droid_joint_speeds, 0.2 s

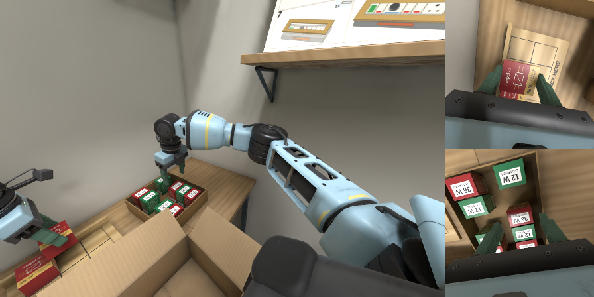R joints 125 39 -90 71 90 -89 22, 640 -303 116, 11 0 -99, 17 -98 2, 71. L joints 124 7 -94 46 -71 79 -44, 664 27 110, 3 -31 -95, -99 -13 1, 62. Torso joints 385. Base. Camera 183 -69 469, 59 -68 -44, -75 -66 0

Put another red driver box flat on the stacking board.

[-0.18, 0.00, -0.02, 0.03, -0.10, 0.16, 0.08, 0.38, -0.15, 0.01, -0.04, 0.04, -0.07, -0.15, -0.01, 0.51, 0.000, 0.000, 0.000, 0.00]
